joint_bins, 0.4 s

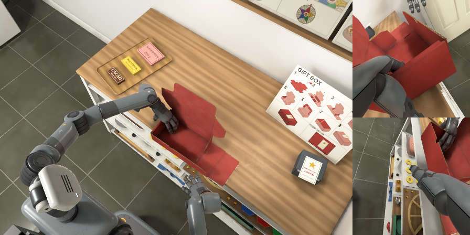R joints -8 69 -16 132 68 -60 -17, 406 -255 865, -9 -12 -99, 54 83 -15, 29, tips 60 103 74, 33 143 96, 6 153 101, -22 144 97. L joints 53 33 -48 63 93 -71 -64, 630 105 839, -3 0 -100, -1 100 0, 96, tips 16 11 122, 29 -104 124, 6 -105 124, -18 -104 121. Torso joints 681. Base. Camera 107 -406 2245, 37 30 -88, 59 -81 -3

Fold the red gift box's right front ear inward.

170 122 114 95 146 108 115 76 128 128 128 128 128 128 128 128 128 128 128 128 126 128 127 128 126 131 129 255 128 128 128 128 128 128 128 128 128 128 128 128 128 128 128 128
